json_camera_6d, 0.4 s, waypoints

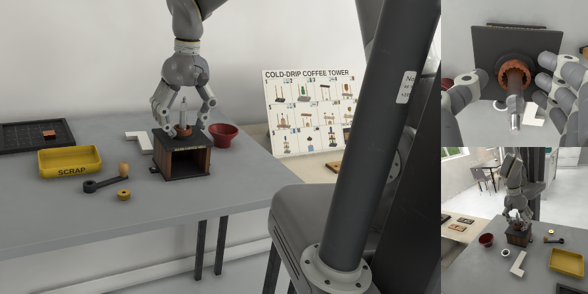R -93 -61 956, -9 90 42, -90 11 -42, 63, tips 0 -48 176, 30 38 178, 0 39 178, -30 38 178. Camera 491, 9 -90 -43
{"arm": {"position": [-0.093, -0.061, 0.956], "rotation": [0.428, 0.420, -0.800, -0.899, 0.109, -0.424], "gripper": 0.063, "thumb": [0.000, -0.048, 0.176], "index": [0.030, 0.038, 0.178], "middle": [0.000, 0.039, 0.178], "ring": [-0.030, 0.038, 0.178]}}

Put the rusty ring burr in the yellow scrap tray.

{"arm": {"position": [-0.095, -0.055, 0.959], "rotation": [0.429, 0.422, -0.799, -0.899, 0.109, -0.425], "gripper": 0.041, "thumb": [0.000, -0.035, 0.176], "index": [0.030, 0.030, 0.178], "middle": [0.000, 0.031, 0.178], "ring": [-0.030, 0.030, 0.178]}}
